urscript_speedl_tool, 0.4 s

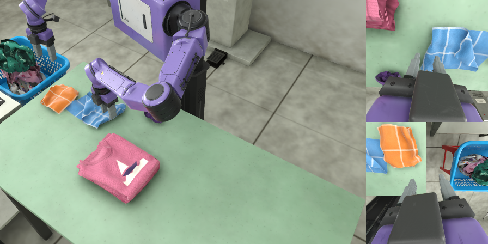R -575 892 1128, -5 100 -7, -92 -2 39, 60. L -295 984 893, 0 100 0, -74 0 67, 36. Base. Camera 1835, 0 76 65, 100 0 0

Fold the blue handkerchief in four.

speedl(in_tool([0.000, 0.000, 0.000, 0.00, 0.00, 0.00]), a=5) # right
rq_move(92) # right
speedl(in_tool([0.002, 0.002, 0.052, 0.00, 0.00, 0.01]), a=5) # left
rq_move(156) # left
set_base([0.000, 0.000, 0.000])
